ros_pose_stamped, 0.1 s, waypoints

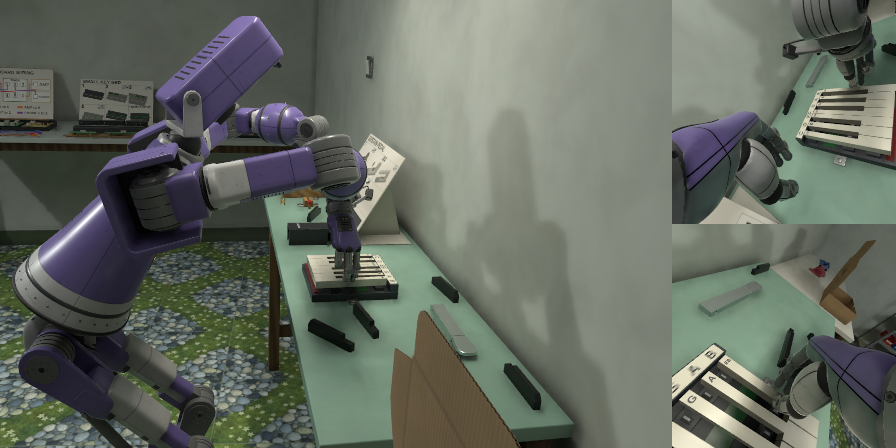R 470 -28 884, 0 8 -100, 2 -100 -8, 9, tips 15 37 124, 24 62 126, 7 60 126, -10 40 65. L 499 234 972, 0 0 -100, -76 65 0, 26, tips 15 -26 124, 24 -67 125, 6 -68 126, -10 -40 66. Base. Camera 191 -1229 1415, 19 93 -32, 98 -18 5
right_pose: {position: {x: 0.4702, y: -0.0277, z: 0.8837}, orientation: {x: -0.999, y: -0.011, z: -0.001, w: 0.039}}
right_gripper: {position: 0.0089}
right_thumb: {thumb_x: 0.0153, thumb_y: 0.0369, thumb_z: 0.1244}
right_index: {index_x: 0.0241, index_y: 0.0617, index_z: 0.1258}
right_middle: {middle_x: 0.0066, middle_y: 0.0599, middle_z: 0.1255}
right_ring: {ring_x: -0.0100, ring_y: 0.0400, ring_z: 0.0653}
left_pose: {position: {x: 0.4990, y: 0.2342, z: 0.9716}, orientation: {x: 0.419, y: -0.908, z: 0.001, w: 0.002}}
left_gripper: {position: 0.0263}
left_thumb: {thumb_x: 0.0153, thumb_y: -0.0261, thumb_z: 0.1243}
left_index: {index_x: 0.0236, index_y: -0.0674, index_z: 0.1250}
left_middle: {middle_x: 0.0063, middle_y: -0.0675, middle_z: 0.1255}
left_ring: {ring_x: -0.0099, ring_y: -0.0400, ring_z: 0.0663}
base: {forward: 0.0000, left: 0.0000, turn_left: 0.000}

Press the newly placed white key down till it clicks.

right_pose: {position: {x: 0.4753, y: -0.0245, z: 0.8886}, orientation: {x: -1.000, y: 0.000, z: 0.000, w: 0.022}}
right_gripper: {position: 0.0000}
right_thumb: {thumb_x: 0.0154, thumb_y: 0.0415, thumb_z: 0.1244}
right_index: {index_x: 0.0240, index_y: 0.0548, index_z: 0.1256}
right_middle: {middle_x: 0.0066, middle_y: 0.0523, middle_z: 0.1256}
right_ring: {ring_x: -0.0100, ring_y: 0.0401, ring_z: 0.0661}
left_pose: {position: {x: 0.4989, y: 0.2342, z: 0.9719}, orientation: {x: 0.418, y: -0.908, z: 0.000, w: 0.002}}
left_gripper: {position: 0.0271}
left_thumb: {thumb_x: 0.0152, thumb_y: -0.0260, thumb_z: 0.1248}
left_index: {index_x: 0.0235, index_y: -0.0674, index_z: 0.1250}
left_middle: {middle_x: 0.0063, middle_y: -0.0676, middle_z: 0.1255}
left_ring: {ring_x: -0.0100, ring_y: -0.0401, ring_z: 0.0657}
base: {forward: 0.0003, left: 0.0001, turn_left: 0.000}
